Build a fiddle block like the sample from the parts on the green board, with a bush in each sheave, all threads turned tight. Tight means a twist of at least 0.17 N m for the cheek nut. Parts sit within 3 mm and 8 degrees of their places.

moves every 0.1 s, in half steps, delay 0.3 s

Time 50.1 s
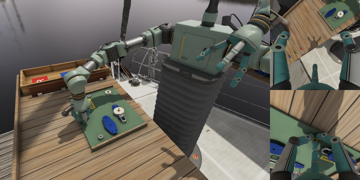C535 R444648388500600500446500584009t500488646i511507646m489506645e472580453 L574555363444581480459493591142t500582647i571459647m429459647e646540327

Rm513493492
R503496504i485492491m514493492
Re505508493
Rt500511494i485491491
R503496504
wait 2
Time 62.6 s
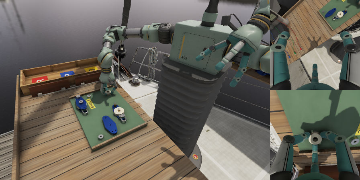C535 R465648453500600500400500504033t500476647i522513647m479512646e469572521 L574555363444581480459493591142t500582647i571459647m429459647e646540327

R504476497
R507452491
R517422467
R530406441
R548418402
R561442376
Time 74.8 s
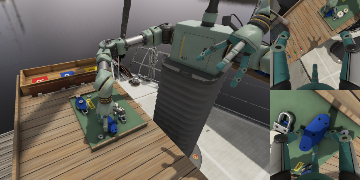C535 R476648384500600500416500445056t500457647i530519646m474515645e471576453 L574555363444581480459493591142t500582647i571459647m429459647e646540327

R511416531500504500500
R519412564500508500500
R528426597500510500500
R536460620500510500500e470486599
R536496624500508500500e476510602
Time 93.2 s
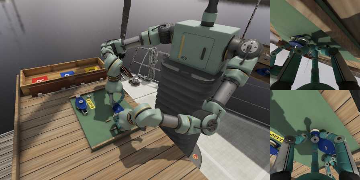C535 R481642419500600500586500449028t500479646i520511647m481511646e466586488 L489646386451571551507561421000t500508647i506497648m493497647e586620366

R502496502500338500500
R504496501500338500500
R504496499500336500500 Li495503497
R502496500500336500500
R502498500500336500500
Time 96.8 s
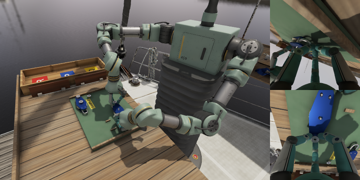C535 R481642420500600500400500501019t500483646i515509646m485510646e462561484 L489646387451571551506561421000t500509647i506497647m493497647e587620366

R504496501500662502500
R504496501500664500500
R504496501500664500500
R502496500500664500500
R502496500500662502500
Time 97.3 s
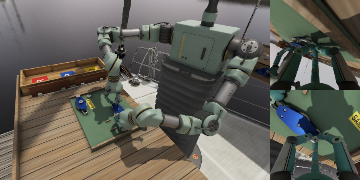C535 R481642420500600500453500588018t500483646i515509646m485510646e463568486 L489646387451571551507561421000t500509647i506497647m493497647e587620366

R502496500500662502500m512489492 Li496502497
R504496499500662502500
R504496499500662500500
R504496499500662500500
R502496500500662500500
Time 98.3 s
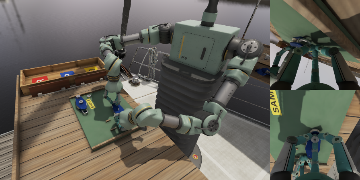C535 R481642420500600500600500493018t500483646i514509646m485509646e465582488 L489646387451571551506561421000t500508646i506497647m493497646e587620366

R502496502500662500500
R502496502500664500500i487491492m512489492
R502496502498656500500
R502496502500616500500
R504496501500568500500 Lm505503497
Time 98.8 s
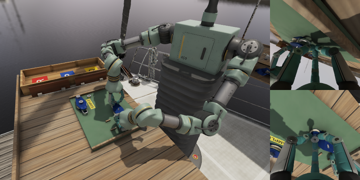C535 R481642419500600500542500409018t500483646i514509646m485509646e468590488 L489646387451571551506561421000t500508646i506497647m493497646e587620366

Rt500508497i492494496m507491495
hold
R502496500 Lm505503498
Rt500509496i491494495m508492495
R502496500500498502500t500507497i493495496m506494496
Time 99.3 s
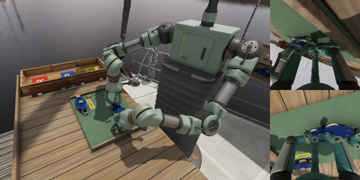C535 R481642420500600500482500402019t500483647i515509646m484509646e469595488 L489646387451571551506561421000t500508646i506497647m493497646e587620366

R502496500498484502500t500502499i498498499m502498499 Li495503497
R502496500498462502500t500499500i501500500m499500500
R502496502500422500500t500498500i502501500m498501500
R502496502500384500500t500497500i503502500m497502500
R502496502500358500500
R502496500500344500500m499501500
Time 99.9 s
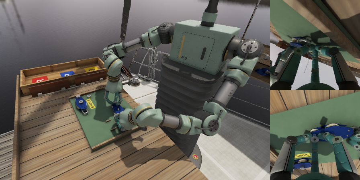C535 R481642419500600500491500400022t500481647i516509646m483509646e469593488 L489646387451571551506561421000t500508646i506497647m493497647e587620366

R504496499500340500500t500498500
R504496501502338500500i501500500m500501500
R504498501500338500500
R502498502500338500500m499501501
R502498500500338500500
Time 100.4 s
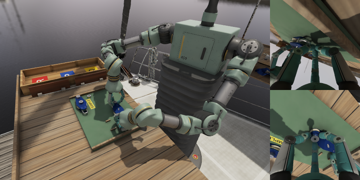C535 R481641419500600500575500434027t500478647i518511646m481510646e466585488 L489646387451571551506561421000t500508646i506497647m493497647e587620366

R502496500500336500500i501501501
R504496499500336500500
R504496501500336500500
R504496501500338500500
R502496502500338502500
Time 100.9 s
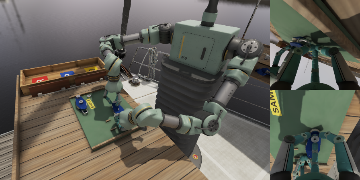C535 R481642420500600500594500534030t500477647i519511647m480512647e464577488 L489646387451571551506561421000t500508646i506497647m493497647e587620366

R502496500500338502500
R502496500500338500500
R504496499500336500500
R502498500500336500500
R504498501500336500500
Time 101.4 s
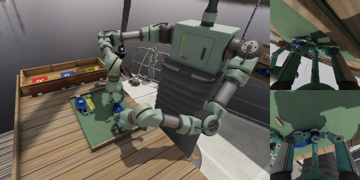C535 R481641420500600500525500597030t500477647i520512647m480512647e463571487 L489646387451571551506561421000t500508646i506497647m493497647e587620366

R502498502500338500500
R504496501500338500500 Lt500496498
R502496500500338500500
R502496500500336500500
R502496500500336500500
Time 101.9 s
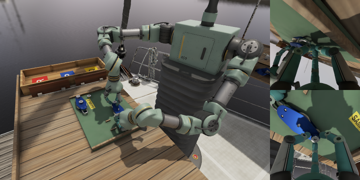C535 R481642420500600500420500560030t500477647i520512647m480512647e462564485 L489646387451571551506561421000t500508646i506497647m493497647e587620366

R502496500500336502500
R504496499500338502500
R504496501500338502500
R504496501500346500500
R502496500500384500500
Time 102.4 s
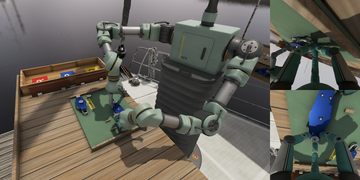C535 R481641420500600500409500458030t500477647i520512647m480512647e463557483 L489646387451571551506561421000t500508646i506497647m493497647e587620366

hold
R502498500
hold
hold
hold
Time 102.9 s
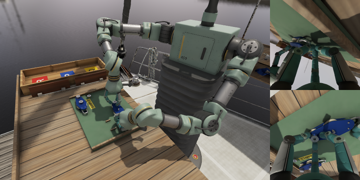C535 R481641420500600499467499405030t500477647i520512647m480512647e463554482 L489646387451571551506561421000t500508646i506497647m493497647e587620366

hold
hold
R504496499
R506496499
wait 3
R502498500500504500500t500505500i495497500m504497500
R502498500502514500500t500506500m505497500
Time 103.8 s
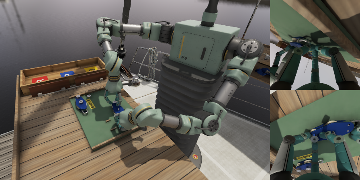C535 R481641419500600500469500405030t500477647i520512647m480512647e463554481 L489646387451571551506561421000t500508646i506497647m493497647e587620366

R502498500502556500500t500506500i495497500m505497500
R502498500500600500500t500503498i496498498m504498498
R504498501500638500500t500507496i492496495m508495495
R502498500500656502500t500508495i491495494m509494494
R502496502500662500500t500509496i490495495m510492494
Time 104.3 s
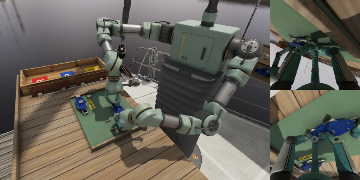C535 R481641419500600500450500414022t500481648i515509647m483510647e463555481 L489646387451571551506561421000t500508646i506497647m493497647e587620366

R502496502500664502500t500510495i487494493m513490492
R504496501498666500500t500511495m514489492
R504496501500666502500i486495493
R502494500500666500500
R502496500500666500500
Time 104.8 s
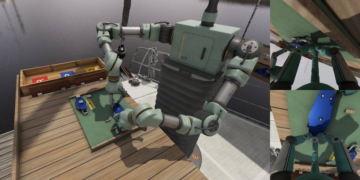C535 R481642420500600500400500500018t500482646i514507645m485510646e462561484 L489646387451571551506561421000t500508646i506497647m493497647e587620366

R502496500500666500500
R504496499500666502500
R504496499500666502500
R504496499500666502500
R504496499500666502500m513488491
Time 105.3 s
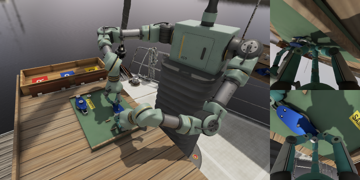C535 R481642420500600500454500589018t500483646i514507645m485510646e463568486 L489646387451571551506561421000t500508646i506497647m493497647e587620366

R504496499498666502500
R504496499498666500500
R504496499498666500500
R502496500500666500500
R502496500500664500500
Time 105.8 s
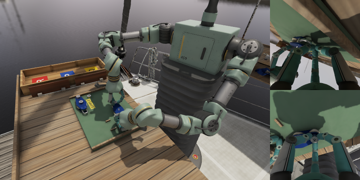C535 R481642420500600500557500582018t500482646i514507645m485509646e464575487 L489646387451571551506561421000t500508646i506497647m493497647e587620366

R502496500500664500500
R502496500500664500500i487496493
R504496501500666500500
R504496501500666500500
R502498502500666502500
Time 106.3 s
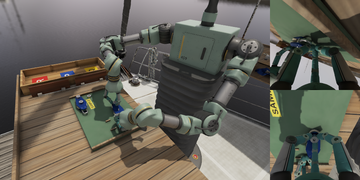C535 R481642419500600500599500488018t500482646i513507645m484509646e465582488 L489646387451571551507561421000t500508646i506497647m493497647e587620366

R502498502500666502500
R502496500500666500500
R502496500500658500500
R502496502500618500500
R502496502t500509496i490497496m512489493
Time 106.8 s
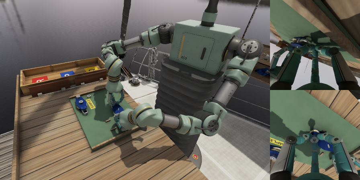C535 R481642419500600500545500411018t500483646i513508645m484509646e467589488 L489646387451571551506561421000t500508646i506497647m493497647e587620366

Rt500507497i493499497m510490494
hold
Rm510491494
Ri492498497
hold
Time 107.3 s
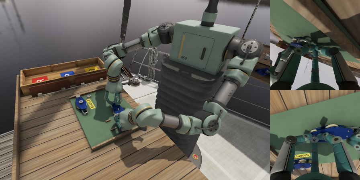C535 R481642420500600500484500401019t500482646i513508645m484509646e470595488 L489646387451571551506561421000t500508646i506497647m493497647e587620366

hold
hold
R504494499
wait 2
R502494500500484500500t500504498i496499498m505495497
R502496500500462500500t500501500i500500501m501500500
R502496502500422500500t500499500i501501500m499501500
R502496502500386500500t500497500i503501500m498501500
R502496502500358500500m499501499
R502496500500346500500i502501500
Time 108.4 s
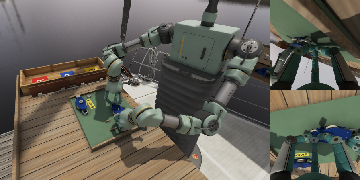C535 R481642419500600500499500400021t500481646i514509646m482510647e469593488 L489646387451571551506561421000t500508646i506497647m493497647e587620366

R502496500500340500500i502501500
R502496500500340500500i503502500m500501500
R502496502500338500500t500499500
R504498501500338500500
R504498501500338500500
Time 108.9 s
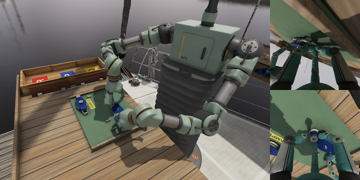C535 R481641419500600500576500435026t500478646i517510646m481510646e467587488 L489646387451571551506561421000t500508646i506497647m493497647e587620366

R504498501500338500500i501500501m499500501
R504496499500338500500
R502496500500338500500
R502496500500338500500
R502496502500338500500
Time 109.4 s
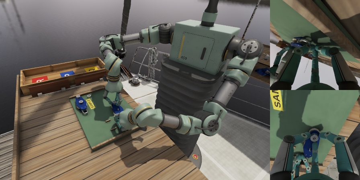C535 R481642420500600500589500545029t500477646i519511647m480511647e464577488 L489646387451571551506561421000t500508646i506497647m493497647e587620366

R502496502500338500500
R504496501500338500500
R502496500500338500500
R504498499500338500500
R502498500500338500500
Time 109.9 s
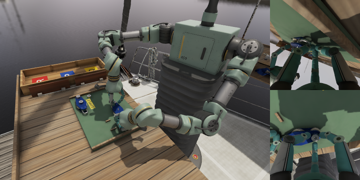C535 R481641420500600500503500600029t500477646i520511647m480511647e463570487 L489646387451571551506561421000t500508646i506497647m493497647e587620366

R504498499500338500500
R504496499500338500500
R504496499500338500500
R502496502500338500500
R502496502500338500500
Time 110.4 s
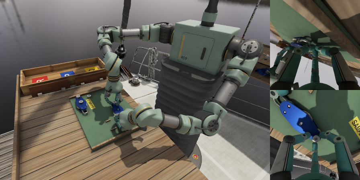C535 R481641419500600500414500551029t500477646i520511647m480511647e463564485 L489646387451571551506561421000t500508646i506497647m493497647e587620366

R502496502500338500500
R502496500500338500500
R502498500500338500500
R504496499500346500500
R502496500500386500500
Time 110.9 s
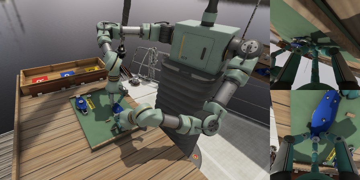C535 R481641420500600500409500459029t500477646i520511647m480511647e462559483 L489646387451571551506561421000t500508646i506497647m493497647e587620366

R504496501500432500500
hold
hold
hold
hold
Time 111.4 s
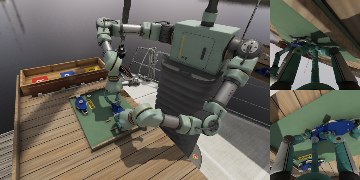C535 R481641419500600500468500405029t500477646i520511647m480511647e463554482 L489646387451571551506561421000t500508646i506497647m493497647e587620366

R502498500500504500500t500503501i496498500m504498500
R502498500500516500500t500504501i495497500m505498500
R502498500500556500500t500504500i495497500m505497500
R502498502500602500500t500501499i498499499m503499499
R504498501500638500500t500504497i494497496m507496496
R505498503500656500500t500506497i493496496m508494495
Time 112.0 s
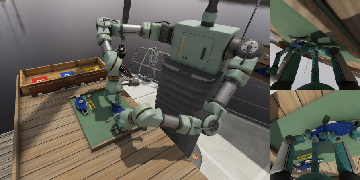C535 R481641419500600500465500406023t500480647i516510647m482510647e463554482 L489646387451571551506561421000t500508646i506497647m493497647e587620366

R504498501500662500500i494497497m507494496
R504496501500666502500t500506498i492497497m507493496
R502496500500666502500t500507497i490497495m509492494
R502496500500666500500t500508497i489496495m510490494
R502496500500666500500t500509496i487496494m512489493
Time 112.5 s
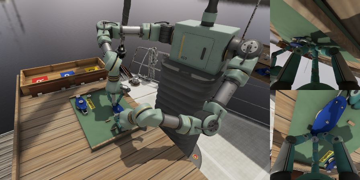C535 R481642420500600500405500469019t500482646i515507645m485511646e462560484 L489646387451571551506561421000t500508646i506497647m493497647e587620366

R502496500498666500500t500510495i486495493m514489492
R504496499500666502500
R504496499500666500500e503532504
R504496499500666500500
R502496500500666500500
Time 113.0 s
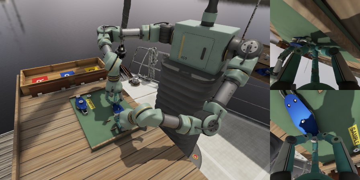C535 R481642420500600500429500570018t500482645i514507645m484510646e463567486 L489646387451571551506561421000t500508646i506497647m493497647e587620366

R502496500500666500500t500508497i488497494m512489493
R504496499500666500500t500510496i486496493m513488492
R504496499500666502500
R504496499500666502500
R504496499500666502500
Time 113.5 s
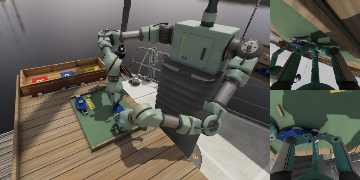C535 R481642420500600500529500596018t500483645i514507645m484510646e463573487 L489646387451571551506561421000t500508646i506497647m493497647e587620365

R504498499500666500500
R504498501500666500500
R502498502500666500500
R502496500500666500500
R502496500500666500500
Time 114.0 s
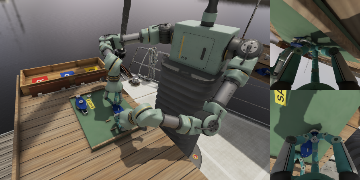C535 R481642420500600500598500518018t500483646i513507645m484510646e465581488 L489646387451571551506561421000t500508646i506497647m493497647e587620365

R502496500500666500500 Lm504503497
R502496502500664500500
R502496502500664500500
R504496501500658500500
R504496501500618500500t500508496i488498494m512488492
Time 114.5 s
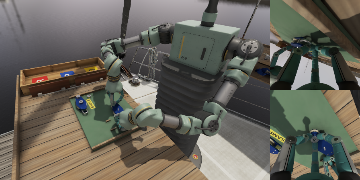C535 R481642419500600500562500421018t500483646i513507645m484510646e467589488 L489646387451571551507561421000t500508646i506497647m493497647e587620365

Rt500510495i486497493m514488491
Rt500506497i491499496m509490494
R502496500500510502500
R502496500
Rm510491494
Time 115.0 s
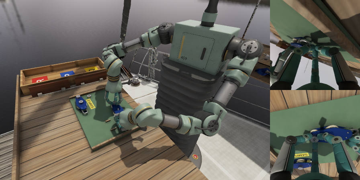C535 R481642420500600500486500401018t500483646i513508645m484509646e469594488 L489646387451571551506561421000t500508646i506497647m493497647e587620366

hold
hold
R502496502500494500500t500505498i493499497m507493496
R502496502500484500500t500502499i498500499m503498499
R502496502500442500500t500499500i501500500m499500500
R502496502500398500500t500498500i502501500m498501500
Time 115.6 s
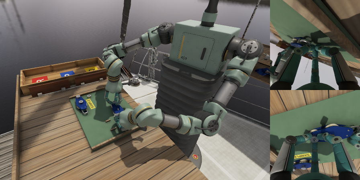C535 R481642420500600500482500402019t500482646i513508645m483509646e469595488 L489646387451571551506561421000t500508646i506497647m493497647e587620366

R502496502500360500500t500498500i502501500
R502498500500342500500
R502498500500334500500t500499500
R502498500500332500500 Li496503498
R502496502500332500500t500501500
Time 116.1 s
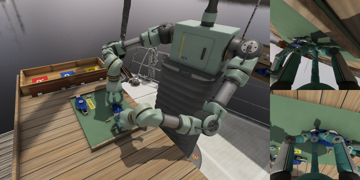C535 R481642420500600500543500410024t500479646i516509646m481510646e467589489 L489646387451571551506561421000t500508646i506497647m493497647e587620366

R502496502500332500500
R502496502500332500500i501500500
R504496499500332500500
R504498499500332500500
R504498499500332500500
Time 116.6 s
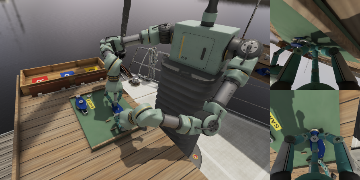C535 R480642420500600500600500498025t500479646i516510646m481510646e465581489 L489646387451571551506561421000t500508646i506497647m493497647e587620366

R502498502500332500500
R502496502500332500500
R502496500500332500500
R502496500500332500500
R504496499500332500500i499499499
